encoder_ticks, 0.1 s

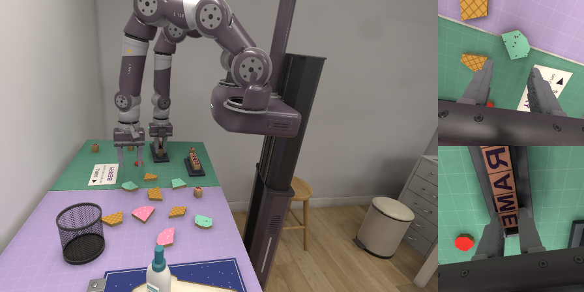R joints -15 40 52 86 -20 2 -72, 354 -114 937, 0 -1 -100, -95 -30 1, 23. L joints -12 47 26 96 -1 11 -60, 419 116 986, 0 0 -100, 95 30 0, 49. Torso joints 925. Base. Camera 196 852 1392, -10 -91 -39, -99 6 11
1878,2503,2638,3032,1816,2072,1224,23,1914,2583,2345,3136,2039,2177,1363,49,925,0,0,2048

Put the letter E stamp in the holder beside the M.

1879,2504,2639,3028,1815,2075,1226,0,1914,2584,2345,3136,2038,2178,1364,49,925,0,0,2048
